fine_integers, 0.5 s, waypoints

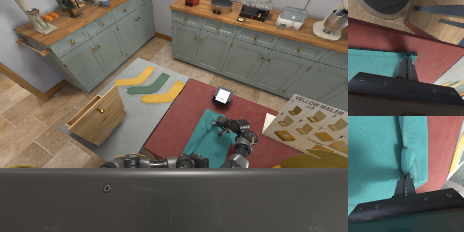R 515 -280 26, 47 35 -81, 43 71 56, 4. L 273 -72 27, 30 22 -93, 40 86 33, 4. Base. Head 0 60. Camera 117 0 824, 50 0 -87, 0 -100 0
51463,-27956,2572,8167,25651,7091,406,27302,-7174,2662,6584,27827,4179,351,0,0,0,1,10478

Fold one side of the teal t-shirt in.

51461,-27982,3185,8137,25682,7014,2772,27303,-7116,3263,6539,27908,4111,2762,-1,0,-13,15,10475
